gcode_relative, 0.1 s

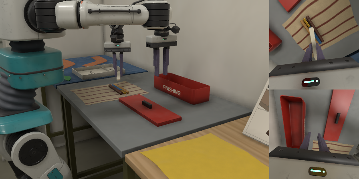R 532 -221 121, 0 0 -100, -98 20 0, 32. L 491 46 72, 0 0 -100, -80 61 0, 17. Base. Camera -275 -1026 408, 60 74 -31, 77 -63 -1

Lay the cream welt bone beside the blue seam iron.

T2 G91 G1 X-9.5 Y-11.3 Z-1.7 A0.1 B0.1 C6.8 S0.0
